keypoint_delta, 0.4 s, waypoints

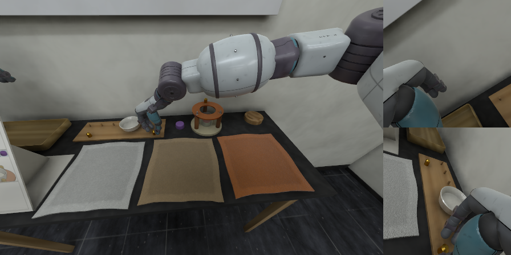R -166 371 403, 0 100 0, -87 0 49, 26, tips 22 35 154, 30 82 155, 6 81 155. L -597 155 346, 0 100 0, 9 0 -100, 119, tips 21 13 152, 30 -130 154, 6 -130 154. Base. Head -5 42. Camera 414, 0 67 74, 100 0 0

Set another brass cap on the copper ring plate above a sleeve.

R499514499495500503503499499t500500500i500500500m500500500 L500500500
